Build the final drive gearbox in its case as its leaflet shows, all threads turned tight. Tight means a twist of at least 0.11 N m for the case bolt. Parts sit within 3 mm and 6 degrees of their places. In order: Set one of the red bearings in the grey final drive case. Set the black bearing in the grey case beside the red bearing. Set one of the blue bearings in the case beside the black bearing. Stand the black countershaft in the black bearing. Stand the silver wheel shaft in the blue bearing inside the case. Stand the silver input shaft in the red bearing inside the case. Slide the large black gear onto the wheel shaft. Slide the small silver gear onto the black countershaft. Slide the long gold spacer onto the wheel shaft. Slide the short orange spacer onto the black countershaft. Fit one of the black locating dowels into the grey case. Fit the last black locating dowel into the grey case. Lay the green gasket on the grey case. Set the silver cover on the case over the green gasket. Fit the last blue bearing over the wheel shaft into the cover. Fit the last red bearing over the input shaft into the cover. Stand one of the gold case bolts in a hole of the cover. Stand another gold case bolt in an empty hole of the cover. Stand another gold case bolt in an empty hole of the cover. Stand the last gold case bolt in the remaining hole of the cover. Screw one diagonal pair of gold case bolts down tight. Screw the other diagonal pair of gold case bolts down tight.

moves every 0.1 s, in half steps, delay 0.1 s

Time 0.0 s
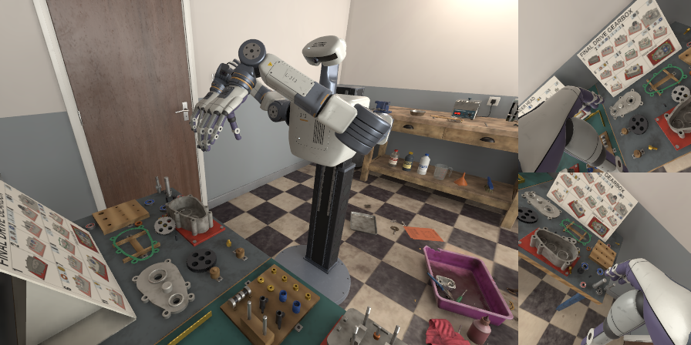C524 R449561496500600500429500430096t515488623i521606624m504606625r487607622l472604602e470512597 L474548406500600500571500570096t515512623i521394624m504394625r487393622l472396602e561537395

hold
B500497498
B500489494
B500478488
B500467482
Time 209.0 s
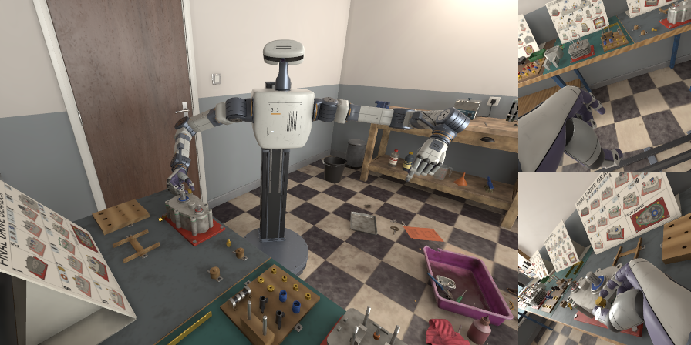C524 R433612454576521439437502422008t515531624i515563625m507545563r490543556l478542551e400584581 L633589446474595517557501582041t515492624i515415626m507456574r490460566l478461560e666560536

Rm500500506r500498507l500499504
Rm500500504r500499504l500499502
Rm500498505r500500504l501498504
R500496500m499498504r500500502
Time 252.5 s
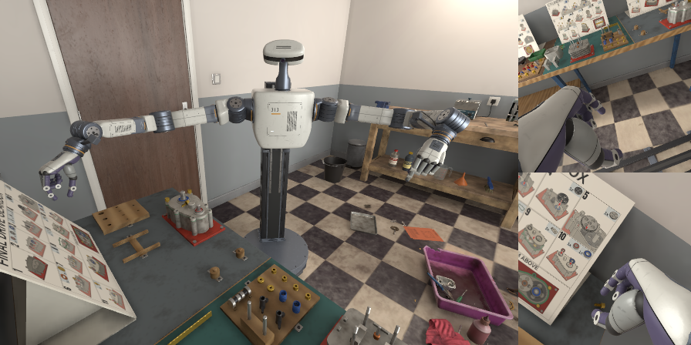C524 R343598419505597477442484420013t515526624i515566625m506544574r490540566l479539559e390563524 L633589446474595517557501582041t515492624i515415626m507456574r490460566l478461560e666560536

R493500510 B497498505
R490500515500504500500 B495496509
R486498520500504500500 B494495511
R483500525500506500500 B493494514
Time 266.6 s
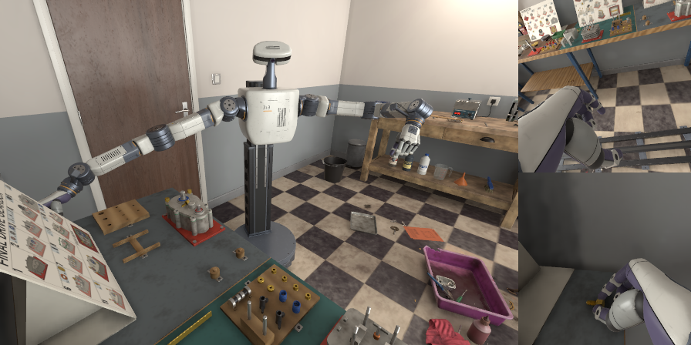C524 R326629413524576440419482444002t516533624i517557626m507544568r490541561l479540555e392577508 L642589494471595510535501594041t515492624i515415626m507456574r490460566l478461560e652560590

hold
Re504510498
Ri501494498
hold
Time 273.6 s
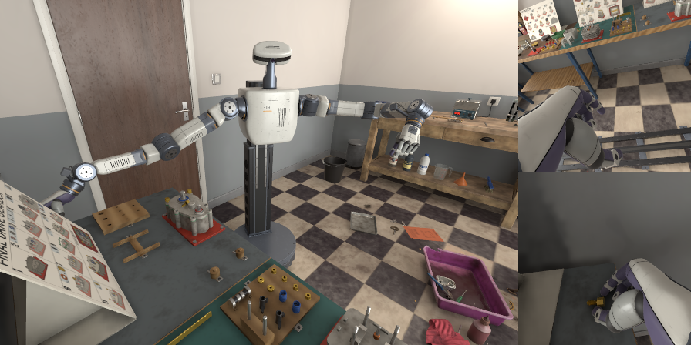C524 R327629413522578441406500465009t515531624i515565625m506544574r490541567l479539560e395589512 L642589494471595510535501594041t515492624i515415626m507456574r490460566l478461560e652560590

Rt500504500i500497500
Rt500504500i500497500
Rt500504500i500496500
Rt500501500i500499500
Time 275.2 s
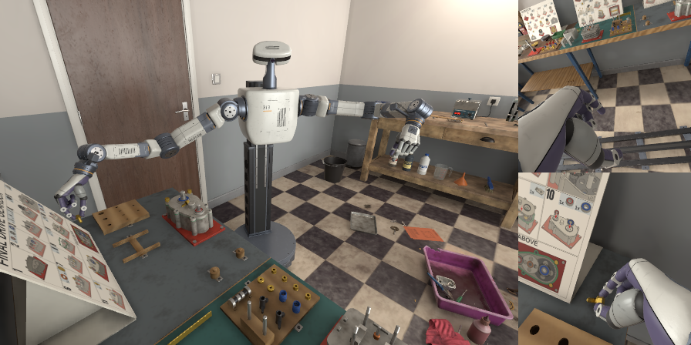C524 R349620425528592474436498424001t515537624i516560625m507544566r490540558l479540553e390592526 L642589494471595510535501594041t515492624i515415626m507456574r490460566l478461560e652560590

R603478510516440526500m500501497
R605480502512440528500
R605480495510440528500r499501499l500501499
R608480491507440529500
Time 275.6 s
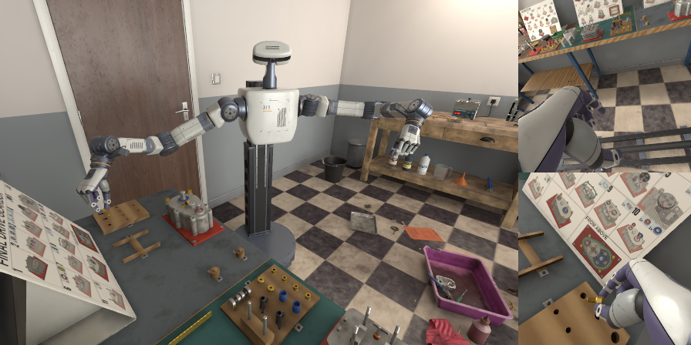C524 R370616428516599493473498404001t515537624i516561625m507545563r490541557l478541552e388591531 L642589494471595510535501594041t515492624i515415626m507456574r490460566l478461560e652560590

R604478489502442528500
R606480487499442530500
R605482485496440531500e491472489
R605482482492442529500
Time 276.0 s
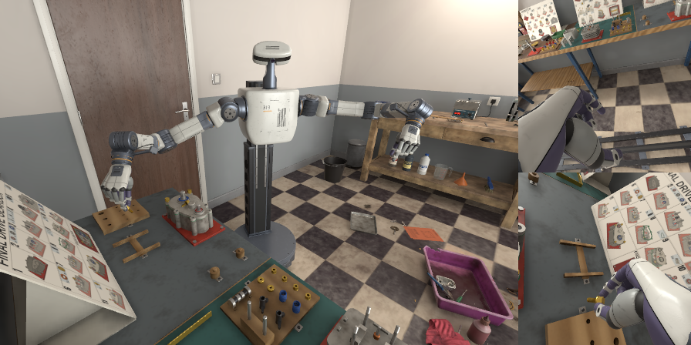C524 R391612426495600497515498401001t515537624i516561625m507545563r490542556l478542551e387588530 L642589494471595510535501594041t515492624i515415626m507456574r490460566l478461560e652560590

R603482481489442526500
R601482480485442526500
R601482480483442525500
R600484481481442524500
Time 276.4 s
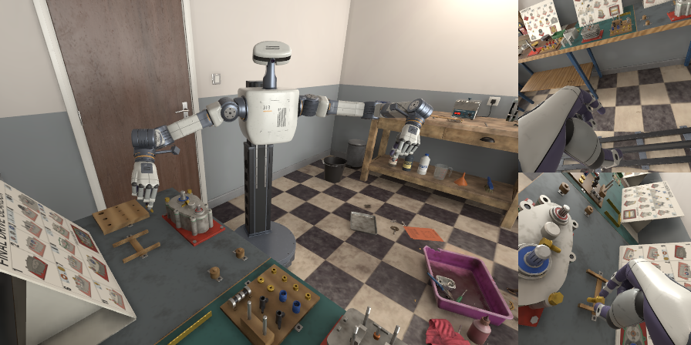C524 R412608422478596482555497417001t515537624i516561625m507545563r490542556l478542551e385582526 L642589494471595510535501594041t515492624i515415626m507456574r490460566l478461560e652560590

R599484483478442521500
R597486482476442517500
R595488482475444515500
R585490483476450510500
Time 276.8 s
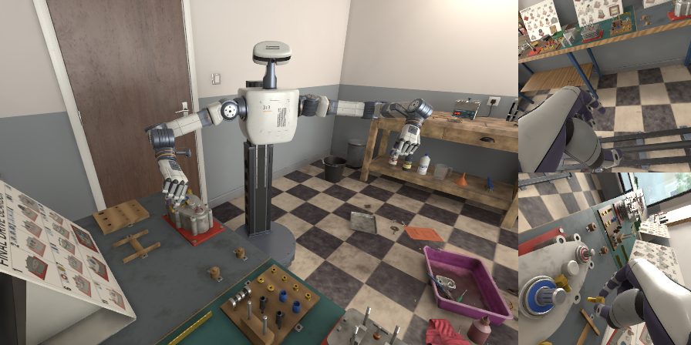C524 R432605418476588458585497447001t515537624i516561625m507545563r490542556l478542551e386577521 L642589494471595510535501594041t515492624i515415626m507456574r490460566l478461560e652560590

R571496485478456507500
R551506489482468505500
R533512494489478502500
R517510497494488501500
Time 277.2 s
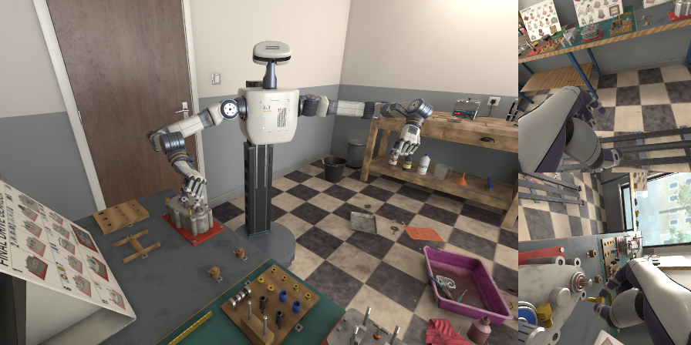C524 R446604415486579441596497473001t515537624i516561625m507545563r490542556l478542551e389581517 L642589494471595510535501594041t515492624i515415626m507456574r490460566l478461560e652560590

hold
hold
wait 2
R498500499504500498500
R496502499507500497500
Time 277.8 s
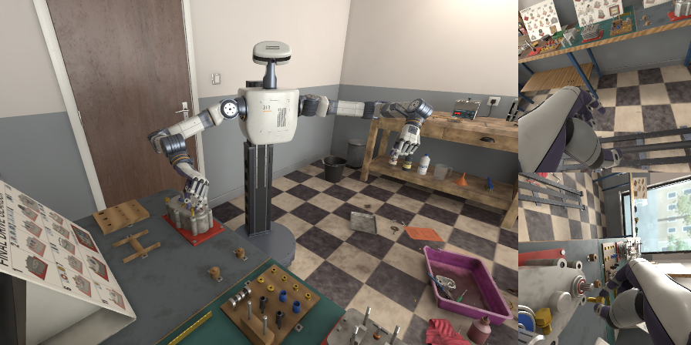C524 R447605415488579439597496476001t515537624i516561625m507545563r490542556l478542551e390582516 L642589494471595510535501594041t515492624i515415626m507456574r490460566l478461560e652560590

R496506499507500497500
R498510499
R500512500
R500510500
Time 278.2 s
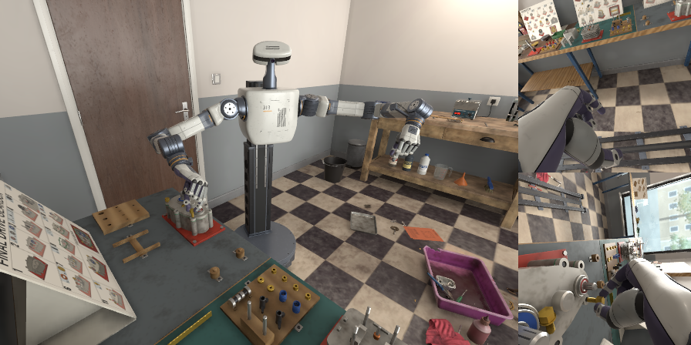C524 R447607415489581442597496476001t515537624i516561625m507545563r490542556l478542551e390583516 L642589494471595510535501594041t515492624i515415626m507456574r490460566l478461560e652560590

R500506500
hold
hold
hold
R500506500
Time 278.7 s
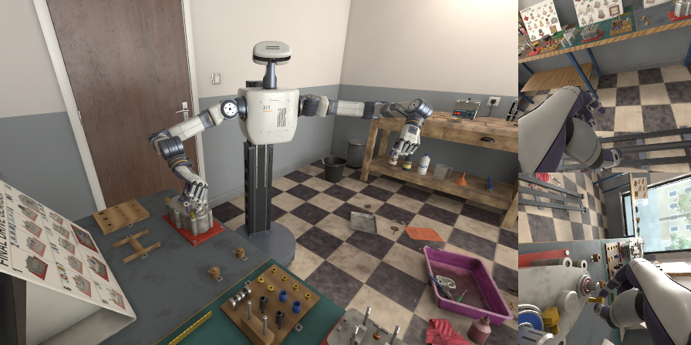C524 R447608415489581442597496476001t515537624i516561625m507545563r490542556l478542551e390583516 L642589494471595510535501594041t515492624i515415626m507456574r490460566l478461560e652560590

R500512500
R500516500
R500514500
hold
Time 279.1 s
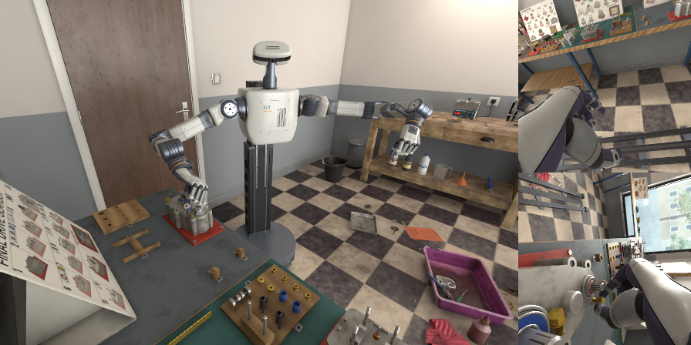C524 R447611415489581442597496476001t515537624i516560625m507545563r490542556l478542551e390584516 L642589494471595510535501594041t515492624i515415626m507456574r490460566l478461560e652560590

R500502500
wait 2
Rt501505499i501494498r500501500
Rt500502500i500498500
Rt500499500i500501500r500499500
Rt500497500i500503500r500499500
Rt500497500i500504500
hold
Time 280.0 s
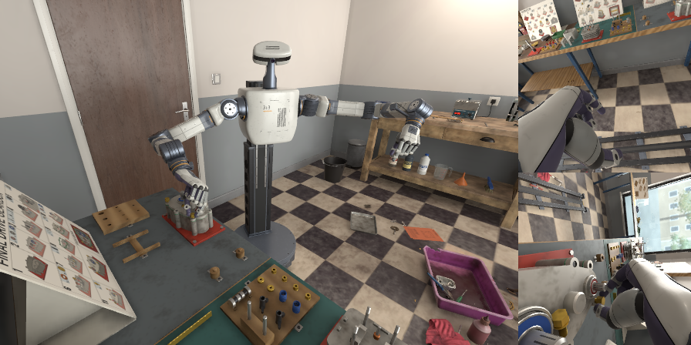C524 R447611415489581442597496476004t515535624i516562625m507545563r490541556l478542551e390584517 L642589494471595510535501594041t515492624i515415626m507456574r490460566l478461560e652560590

Rt500496500i499500500m500499503r500499502l500499501
Ri499500500m500499506r500499506l501497503
Rt500497500m500500505r500500505l501498505
Rt500498500m500498505r500500503
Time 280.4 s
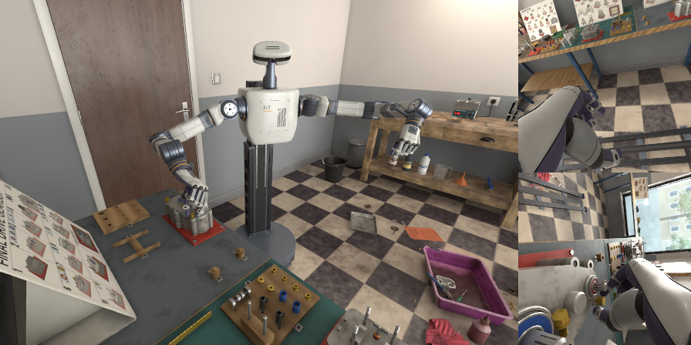C524 R447611415489581442597496476008t515531624i515564625m507544565r490540558l478540552e390585517 L642589494471595510535501594041t515492624i515415626m507456574r490460566l478461560e652560590

R500498500m500498504r500500502l500500502
R500492500m499499504r500500502l500500502
R500484500r500500502
R500476500m500500502r500500502
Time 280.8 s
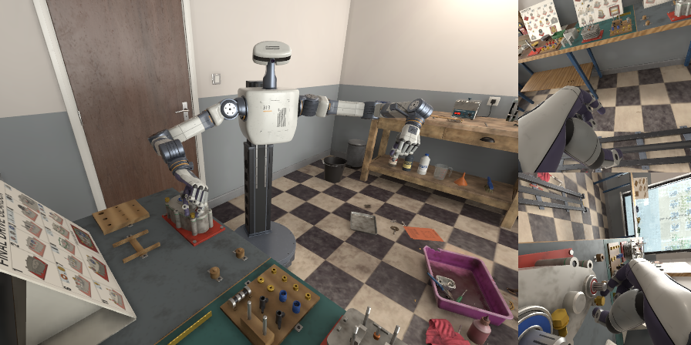C524 R447610415489581442597496476009t515529624i515565625m507542571r490540562l478539556e390584516 L642589494471595510535501594041t515492624i515415626m507456574r490460566l478461560e652560590

R500470500m500501502r500500502l501500502
R500464500r500500502
R500460500
R500474500m500501501l500500501
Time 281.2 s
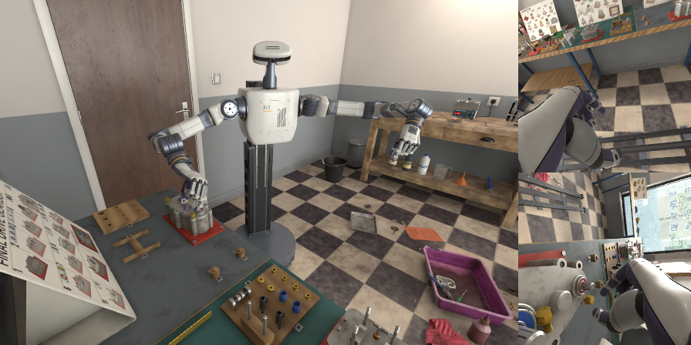C524 R447603415489581442597496476010t515529624i515565625m506543573r490541565l479539559e390581515 L642589494471595510535501594041t515492624i515415626m507456574r490460566l478461560e652560590

hold
hold
hold
hold
hold
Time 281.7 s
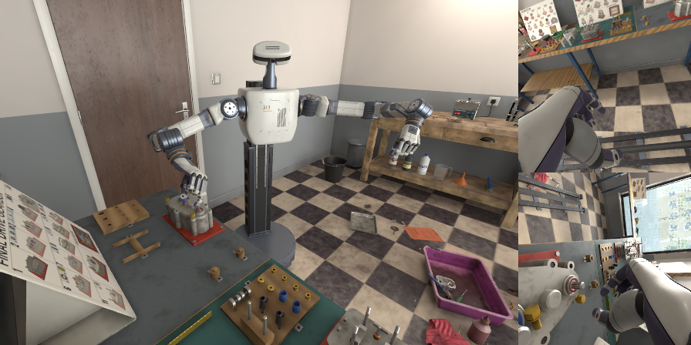C524 R447601415489581442597496476010t515529624i515565625m506544574r490541566l479539559e390581515 L642589494471595510535501594041t515492624i515415626m507456574r490460566l478461560e652560590

R503500499
B500500499
R503500499 B501501498
R506500499 B501501497
R508500498500498500500 B501500496
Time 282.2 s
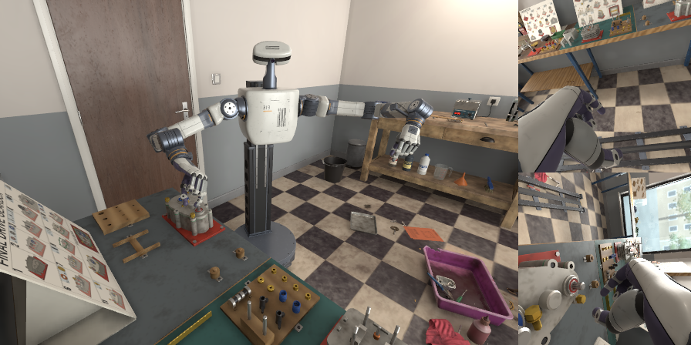C524 R447601415489581442597496476010t515529624i515565625m506544574r490541566l479539559e390581515 L642589494471595510535501594041t515492624i515415626m507456574r490460566l478461560e652560589

R509500497 B501500495
R509500497500498500500 B502501494
R511500498500498500500 B502501493
R514500497500496500500 B502501493
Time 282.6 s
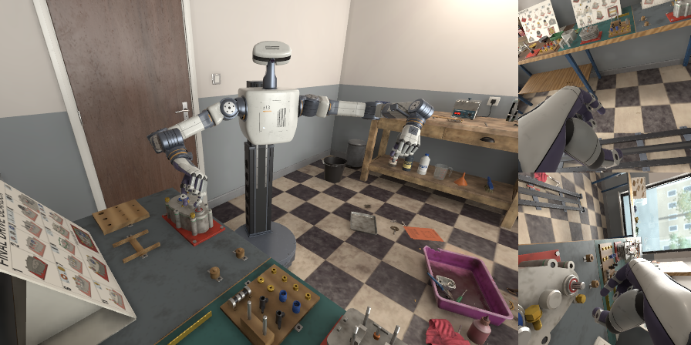C524 R447601415489581442597496475010t515529624i515565625m506544574r490541566l479539559e390582515 L641589491471595511537501593041t515492624i515415626m507456574r490460566l478461560e652560587

R517502497500496500500 B503502492
R517500497500496500500 B503502491
R519498496500496500500 B503502490
R521500495500496500500 B503501489
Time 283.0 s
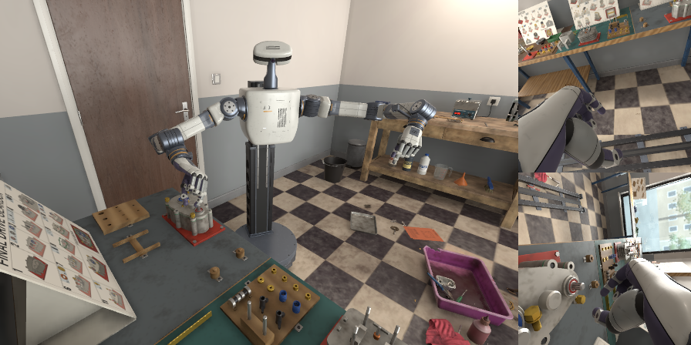C524 R447601415489581442597496476010t515529624i515565625m506544574r490541566l479539559e391583515 L639589487471595511539501592041t515492624i515415626m507456574r490460566l478461560e653560583

R522500496500496500500 B504501488
R521502495500494500500 B504502487
R523502494500494500500 B504503487
R528498495500494500500 B504503487
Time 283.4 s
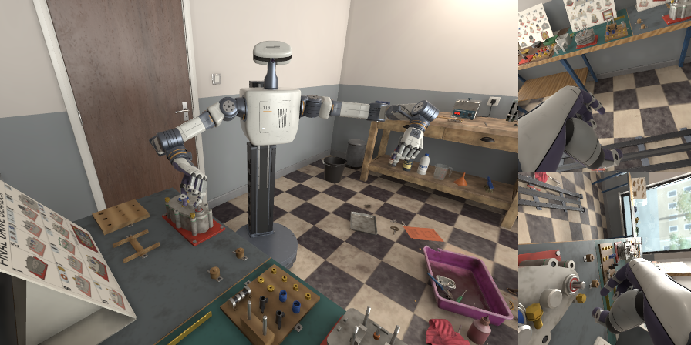C524 R447601415489581442597496476010t515529624i515565625m506544574r490541566l479539559e392585515 L637589481472595512542501591041t515492624i515415626m507456574r490460566l478461560e654560576

R528498495500494500500 B505503486
R526500494500494500500 B505502485
R529502493500494500500 B505503483
R529502493500494500500 B505504483
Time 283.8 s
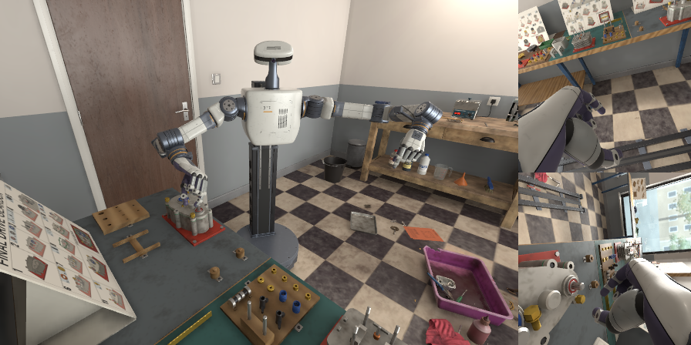C524 R447601415489581442597496476010t515529624i515565625m506544574r490541566l479539559e394587514 L634589474472595514546501589041t515492624i515415626m507456574r490460566l478461560e655560569

R532498495500494500500 B505503483
R534498492500492500500 B505503482
R533500491500492500500 B506504481
R532502493500492500500 B506504481
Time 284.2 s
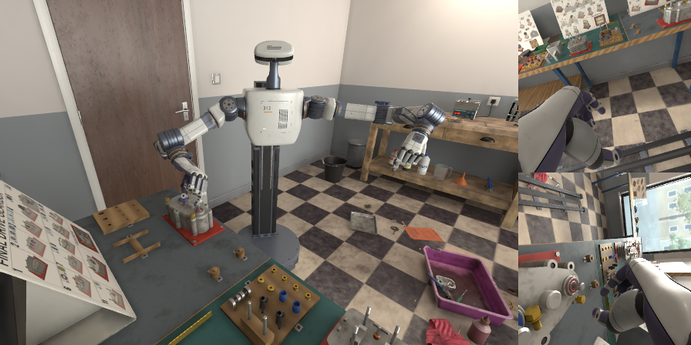C524 R447601415489581442597496476010t515529624i515565625m506544574r490541566l479539559e396589515 L630589467473595515551501586041t515492624i515415626m507456574r490460566l478461560e656560560

R534502492500492500500 B506505480
R537500492500492500500 B506505479
R537498492500492500500 B507505479
R537500489500492500500 B507505478
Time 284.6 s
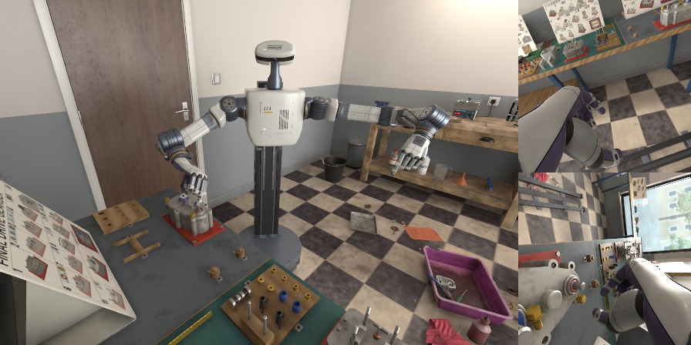C524 R447601415489581442597496476010t515529624i515565625m506544574r490541566l479539559e398591515 L625589458474595517556501583041t515492624i515415626m507456574r490460566l478461560e657560549

R537502489500490500500 B506505478
R538500490500490500500 B506505478
R539498493500490500500 B507506477
R538500490500492500500 B507506476
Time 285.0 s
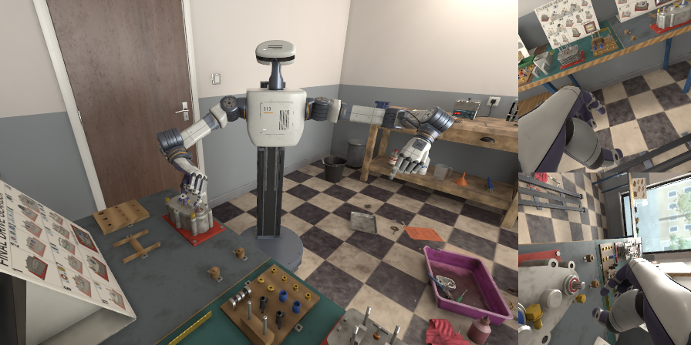C524 R447601415489581442597496476010t515529624i515565625m506544574r490541566l479539559e400592515 L619589448475595518561501579041t515492624i515415626m507456574r490460566l478461560e657560538

R540502488500492500500 B507506476
R540500488500490500500 B507507476
R540500488500490500500 B507507475
R541498489500490500500 B507507475
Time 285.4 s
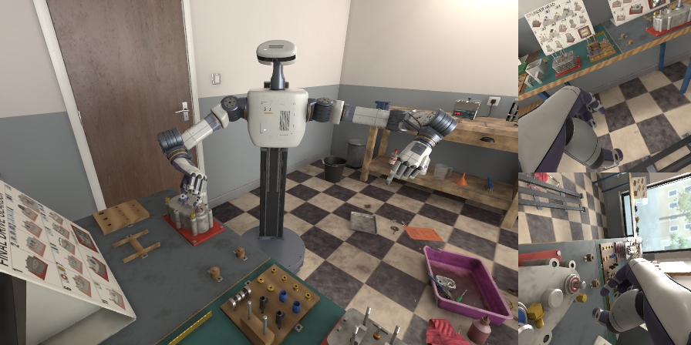C524 R446601415488581442597496475010t515529624i515565625m506544574r490541566l479539559e404594516 L612589437477595520567501574041t515492624i515415626m507456574r490460566l478461560e656560522

R541500487500490500500 B506507475
R540500488500490500500 B506507475
R541500487500490500500 B507508474
R541500487500490500500 B507508474
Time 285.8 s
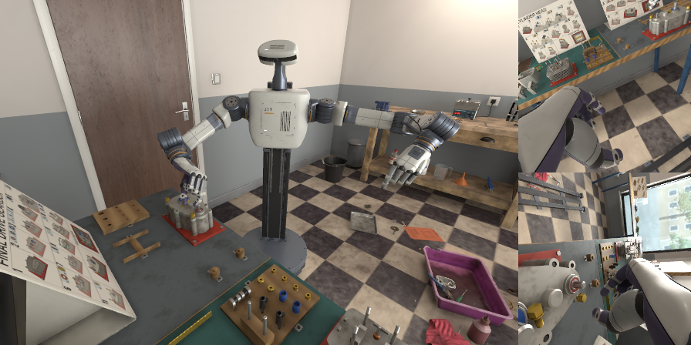C524 R446601415488581442597496475010t515529624i515565625m506544574r490541566l479539559e406594517 L604589428478595522572501569041t515492624i515415626m507456574r490460566l478461560e655560509

R542500485500488500500 B506508474
R541500487500488500500 B506508474
R540498488500490500500 B506509474
R539500486500490500500 B506509473
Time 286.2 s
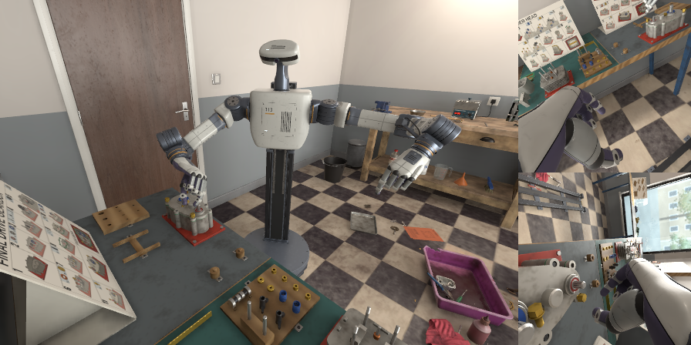C524 R446601416488581442597496475010t515529624i515565625m506544574r490541566l479539559e410594518 L596589420480595523578501563041t515492624i515415626m507456574r490460566l478461560e653560497

R540502484500490500500 B506508474
R540500484500490500500 B506508474
R537502484500490500500 B506509474
R536500486500490500500 B505509474
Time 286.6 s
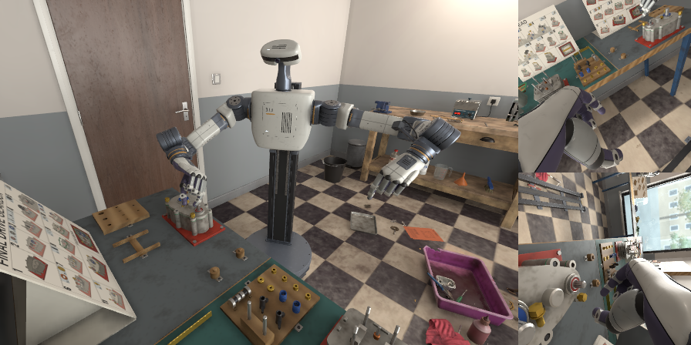C524 R446601415488581443597497475010t515529624i515565625m506544574r490541566l479539559e412595518 L589589412482595525582501558041t515492624i515415626m507456574r490460566l478461560e651560487

R539498486500488500500 B505509473
R540498484500488500500 B505509474
R536500483498490499500 B505509474
R536500483499490497500 B504509475
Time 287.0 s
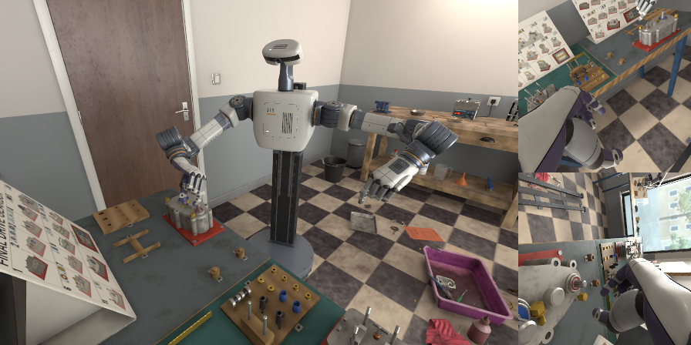C524 R446601416488581442597497476010t515529624i515565625m506544574r490541566l479539559e415594519 L580589405484595526586501551041t515492624i515415626m507456574r490460566l478461560e648560475

R536500483500490500500 B504509475
R537500484500490500500 B504509475
R536500483500490500500 B504509475
R534500482500490500500 B504509475
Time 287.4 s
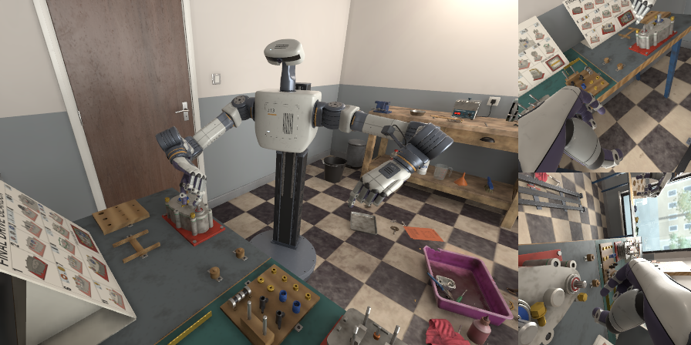C524 R446601416489581442597496475010t515529624i515565625m506544574r490541566l479539559e419594520 L571589399486595527589501545041t515492624i515415626m507456574r490460566l478461560e644560464

R532500481500490500500 B504509475
R531502483500490500500 B503509476
R533500484500490500500 B503509476
R533498484500492500500 B503508477
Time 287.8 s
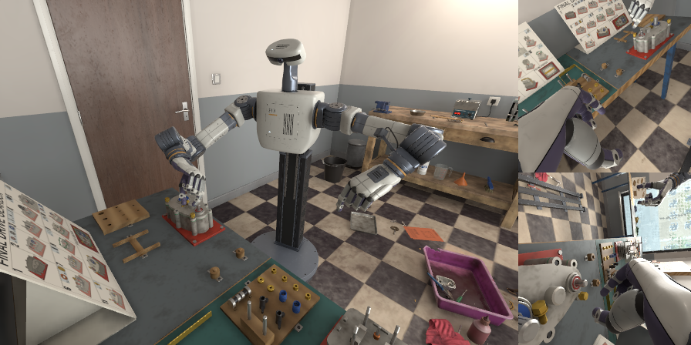C524 R445601416489581442597496475010t515529624i515565625m506544574r490541566l479539559e423593521 L561589394488595528593501537041t515492624i515415626m507456574r490460566l478461560e638560451

R531500483500492500500 B502508477
R529502483500492500500 B502508478
R530500484500490500500 B502508478
R529500483500490500500 B502508479
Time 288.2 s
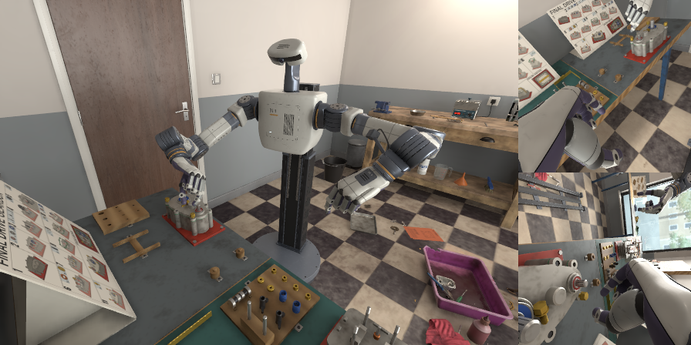C524 R445601416488581442597496475010t515529624i515565625m506544574r490541566l479539559e425593521 L554589391490595529595501532041t515492624i515415626m507456574r490460566l478461560e635560444

R529498483500492500500 B502508479
R527500482500492500500 B502507480
R526500484500492500500 B501507480
R526500484500492500500 B501507481
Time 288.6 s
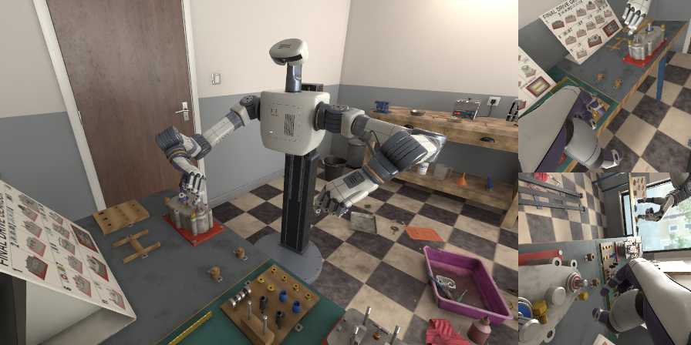C524 R445601416489581442597496475010t515529624i515565625m506544574r490541566l479539559e429591522 L546590388492595530597501525041t515492624i515415626m507456574r490460566l478461560e629560435

R525498485500494500500 B501507481
R523500484500494500500 B501506482
R520502485500494500500 B501506483
R520500485500492500500 B501506484
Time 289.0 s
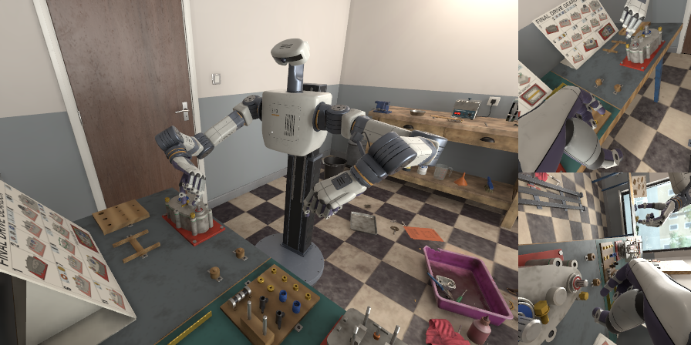C524 R445601417488581442597496474010t515529624i515565625m506544574r490541566l479539559e432591522 L540589386493595530598501521041t515492624i515415626m507456574r490460566l478461560e626560430

R520500485500494500500 B501506484
R519498486500494500500 B501505485
R519500486500494500500 B500505486
R518500488500494500500 B500504486
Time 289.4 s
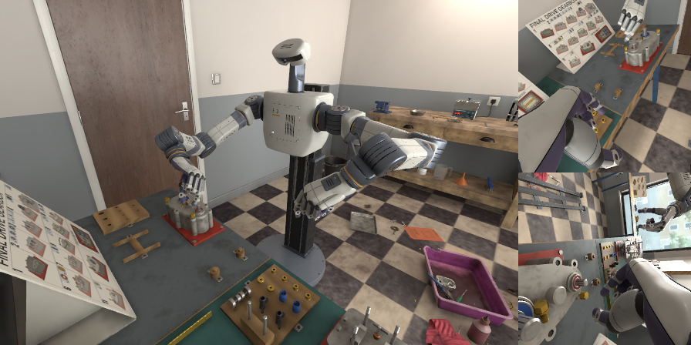C524 R445601416488581443597496475010t515529624i515565625m506544574r490541566l479539559e434589522 L534589385494595530599501516041t515492624i515415626m507456574r490460566l478461560e622560424

R517500490500496500500 B501504487
R515500489500496500500 B500504488
R512502489500496500500 B500504489
R514498490500496500500 B500504490
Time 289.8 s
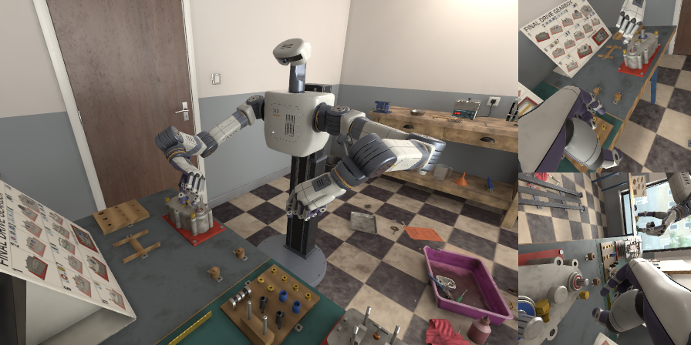C524 R445601417488581443597496474010t515529624i515565625m506544574r490541566l479539559e436589523 L529589385495595531599501513041t515492624i515415626m507456574r490460566l478461560e618560421

R513500492500496500500 B500503491
R512500493500496500500 B500503491
R507500493500496500500 B500503492
R507500493 B500503493
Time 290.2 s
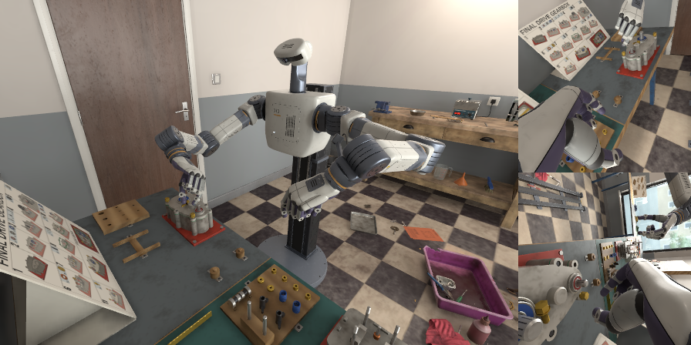C524 R445601417488581442597496475010t515529624i515565625m506544574r490541566l479539559e438588523 L526589384496595531599501510041t515492624i515415626m507456574r490460566l478461560e616560418

R510500492500498500500 B500502494
R509500494500498500500 B500501495
R505500496500498500500 B500501495
R502500497 B500501496
